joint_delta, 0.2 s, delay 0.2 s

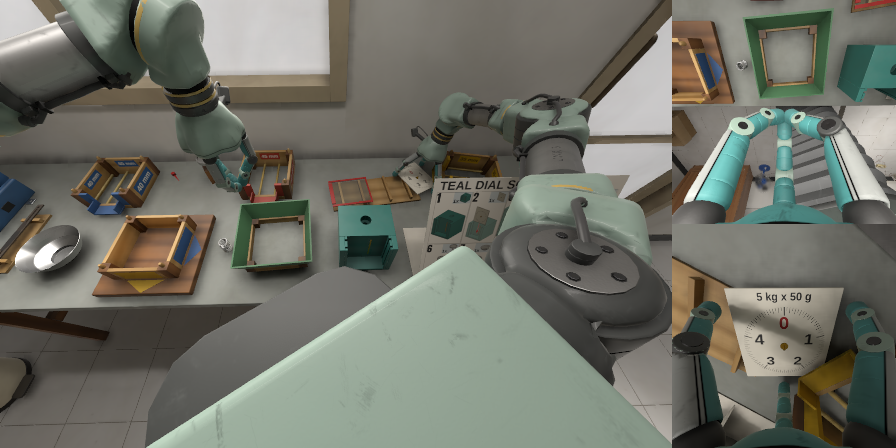R joints 73 67 -101 53 134 -75 117, 457 -598 27, 6 17 -98, -45 -88 -18, 142, tips 0 -82 146, 70 41 147, -71 41 147. L joints 100 8 -83 93 -121 120 -44, 450 -39 304, 0 0 -100, 0 -100 0, 0, tips 0 8 147, 6 -3 147, -7 -3 147. Torso joints 391. Base. Camera 87 -40 632, 47 -28 -84, -51 -86 0

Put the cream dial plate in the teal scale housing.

R492495502492501506493500t500500501i500500500m500500500 Lt500497498i496503497m504503497 B500500500
